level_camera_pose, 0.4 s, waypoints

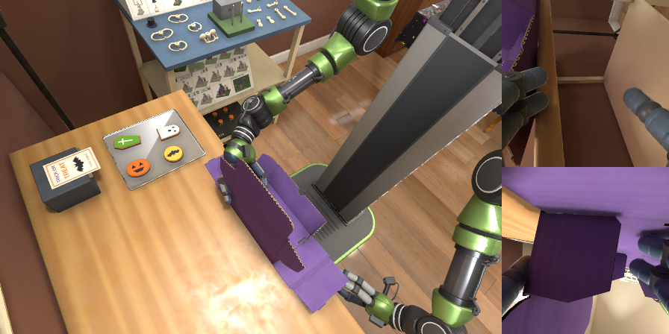R 56 668 306, 18 50 -85, 90 27 35, 80, tips 0 -50 146, 12 51 145, -12 45 147. L 311 748 103, -80 24 55, 19 97 -14, 64, tips 0 41 146, 12 -39 147, -12 -39 147. Base. Camera 1486, 9 86 51, 99 -11 0
R514667327518550415590527535080t500500500i500500500m500500500 L578687276420524555519597486064t500500500i500500500m500500500 B500500500

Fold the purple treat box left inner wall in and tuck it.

R514669327515551415588532535066t500503500i500496502 L572670282422517560518598495075t500504500i500495500m500491499
